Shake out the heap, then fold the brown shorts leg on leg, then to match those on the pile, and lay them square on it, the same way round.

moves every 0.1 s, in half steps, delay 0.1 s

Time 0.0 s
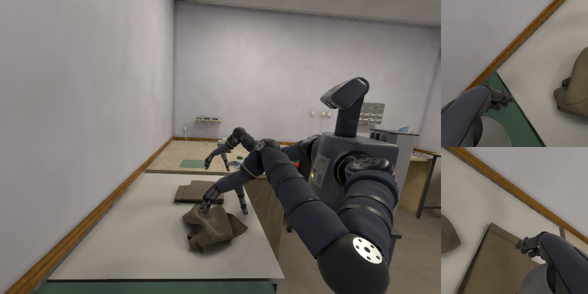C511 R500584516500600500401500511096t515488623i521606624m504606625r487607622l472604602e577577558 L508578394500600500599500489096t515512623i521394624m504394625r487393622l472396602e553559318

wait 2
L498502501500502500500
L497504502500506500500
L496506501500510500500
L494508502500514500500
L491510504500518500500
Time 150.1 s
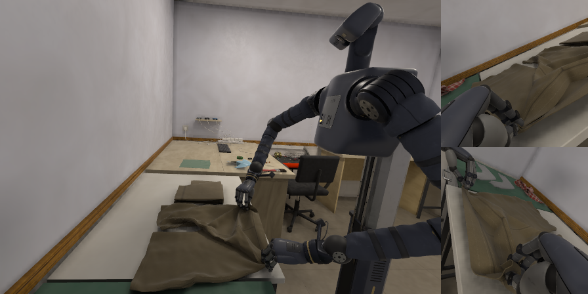C511 R538620481496595470437474427000t517546621i526558626m503556625r488552622l473553610e587526561 L548625399469587538592537489000t511449620i521445626m504442628r487453622l472451609e646551347

R510500515488516501500t502526485m502491496
R512500514488516501500
R509500513491514501500
R508502512493510500500r500498499
R504500509494506499500
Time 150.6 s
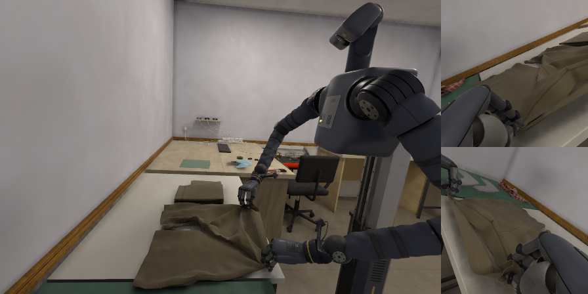C511 R541620483491592461428467439000t518546621i526558626m505556625r488552622l473553610e597530562 L548624400469587539592538489000t511449620i521445626m504442628r487453622l472451609e646551348

R501500509497504499500
R500500507500504500500
hold
hold
hold
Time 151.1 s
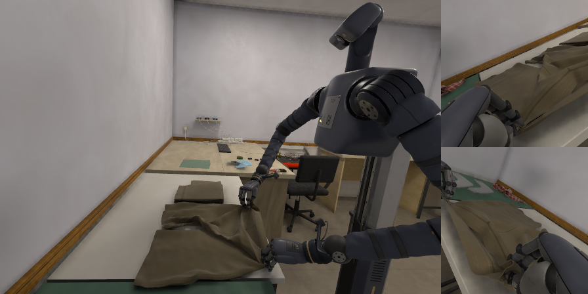C511 R541620483490591459426466442000t518546621i526558626m505556625r488551622l473553610e598531562 L548624400469587539592538489000t511449620i521445626m504442628r487453622l472451609e646552348

hold
R496498505 L498498497
R496496505 L495494496
R492490503500504500500 L491486494
R487482502499506498500 L487478495497500499500
R481476501501508497500 L481470494496500498500
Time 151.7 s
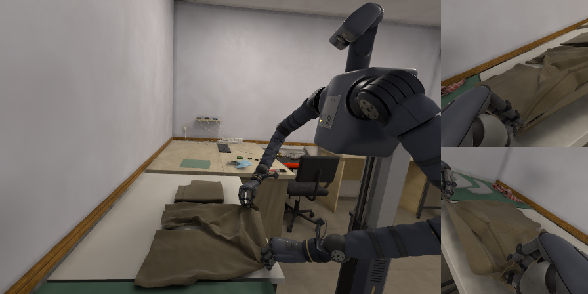C511 R540619483490591459425466443000t518546621i526558626m505556625r488551622l473553610e599530563 L547622400469587539592537489000t511449620i521445626m504442628r487453622l472451609e646551347

R474470498499508498500 L474464494498498497500
R471464496499510498500 L468458492498498497500
R465458495499512498500 L464450493
R464452493498514497500 L459442494496500498500
R460446491497516495500 L455436494495498496500
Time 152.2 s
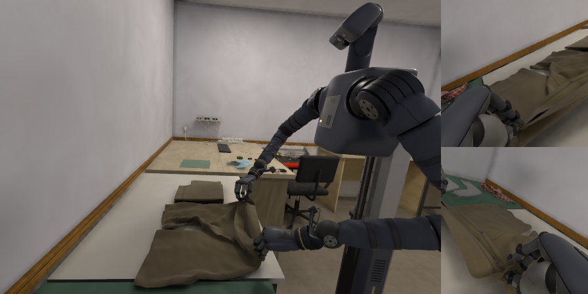C511 R532608481488590458419467452000t517546621i526558626m505556625r488550622l473553610e604533562 L538610398472589537593535489000t511449620i521445626m504442628r487453622l472451609e643552345

R456442491497516495500 L454432493497498495500
R455442494498516497500 L452432494498498497500
R457440493498514497500 L452434494
R456440491497512499500 L451434492499500498500
R453438491498510501500 L453434491
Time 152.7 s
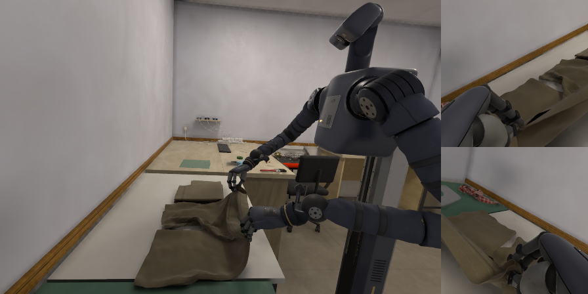C511 R521594479487590458412469463000t517546621i526557626m505556625r488550622l473553610e607539559 L527594397474590535594532489000t511449620i521445626m504442628r487453622l472451609e632555341

R454440493498506501500 L452434494
R452438494498504501500 L452436494499500503500
R449438493498502501500 L449436493501500504500
R449438493498502504500 L449436493
R449438493498504504500 L449436493501500502500
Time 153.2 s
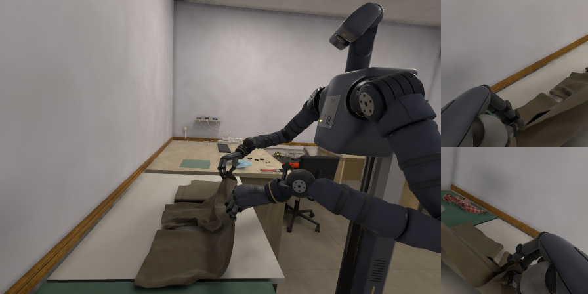C511 R508578477484589457411468468000t517546621i526557626m505556625r488550622l473553610e598539557 L513577395473590535594533489000t511449620i521445626m504442628r487453622l472451609e616557337

R451436495 L451438492501500502500
R451434495498504501500 L451438492502500503500
R452436494498504501500 L451436492
R452436494499504503500 L453434491501500502500
R453432495498502504500 L456434491501500502500
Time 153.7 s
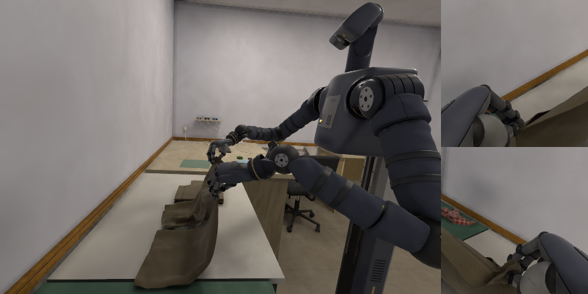C511 R494561475481588456410466471000t517546621i526557626m505556625r488550622l473553610e586537553 L500559394471589536593535489000t511449620i521444626m504442628r487453622l472451609e598556333

R455432494497502502500 L457434493502500503500
R458432495498504501500t503526486 L458434492
R462430494499504503500 L461434493501500504500
R465430495498504504500 L464432493501500504500
R467430494496504505500i494479491m500490495l500499500 L468430492501500504500
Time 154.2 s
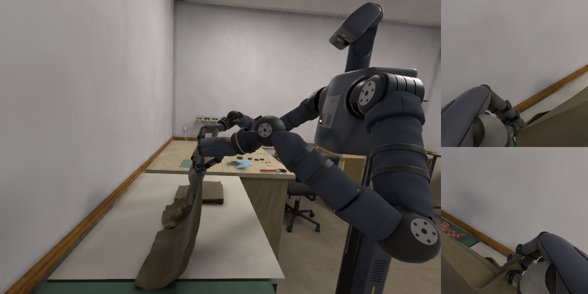C511 R481540473477586455410463475000t517547621i526557626m505556625r488550622l473553610e574532549 L487540392469587538592538489000t511449620i521444626m504442628r487453622l472451609e581550332

R468428495497502507500t503526485 L470428491502500506500
R472426495496502508500 L471428493503502508500
R473426496496504508500i501476490 L473428492504502509500
R473426496497504509500 L476426492502500511500
R476424497497502509500m501489495 L476424492501500509500
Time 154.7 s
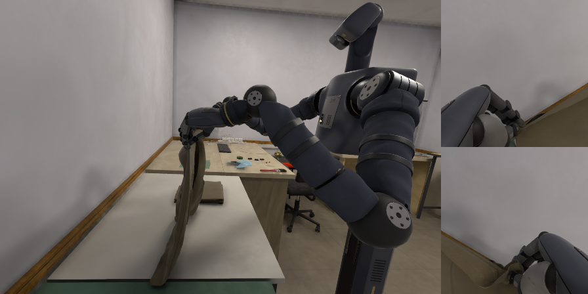C511 R473521471470583453413456479000t516548621i523558626m504556626r488550622l473552610e565526545 L479520390463584540589544490000t511449620i521444626m504442628r487453622l472451609e568543332

R478426496496502508500r500499500 L477426494503500508500
R479432495496502508500 L479430495503500508500
R482438495496502508500 L483438497503500508500
R488444496497502507500 L488444496503500508500
R491452497497502507500 L491452497502500506500
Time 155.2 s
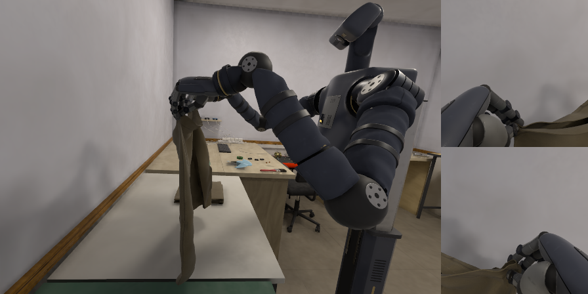C511 R467503470464579450415450482000t517548621i525558626m503555625r488549622l473552610e558520542 L473503388458580542586550490000t511449620i521444626m504442628r487453622l472451609e557536332

R493462497 L492462496501500504500
R494470499498500504500 L493470497501500504500
R497478499 L496480498
R497488499 L500488500
hold
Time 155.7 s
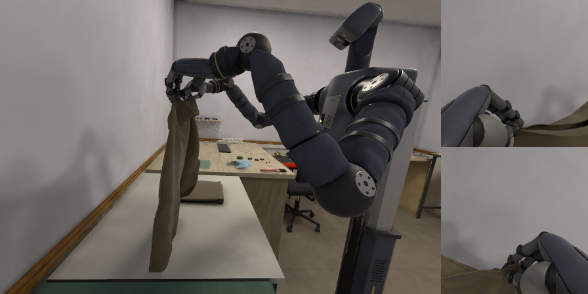C511 R466496470462577449417447483000t517548621i525558626m503555625r488549622l473552610e556517541 L471496388456579542585552490000t511449620i521444626m504442628r487453622l472451609e554532333

L502496499
R503498501
hold
hold
hold
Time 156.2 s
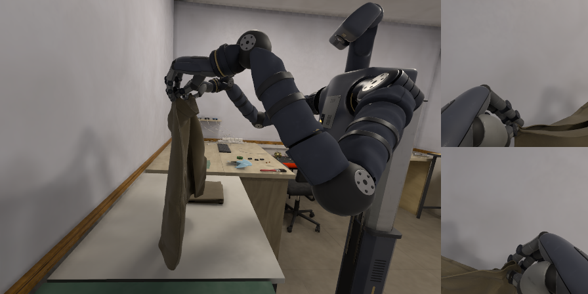C511 R466496469462577449417447483000t517548621i525558626m503555625r488549622l473552610e556517541 L471495388456579542584553490000t511449620i521444626m504442628r487453622l472451609e554532333

hold
hold
hold
hold
hold
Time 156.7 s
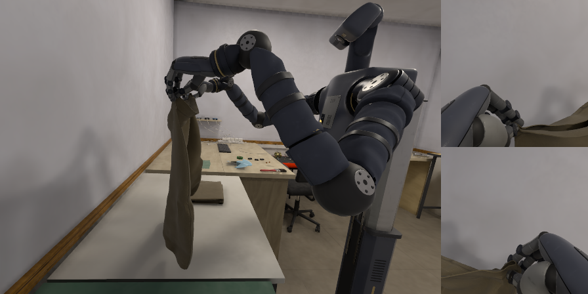C511 R465496470462577449417447483000t517548621i525558626m503555625r488549622l473552610e556517541 L471495388456579542584553490000t511449620i521444626m504442628r487453622l472451609e554532333

hold
hold
hold
hold
hold
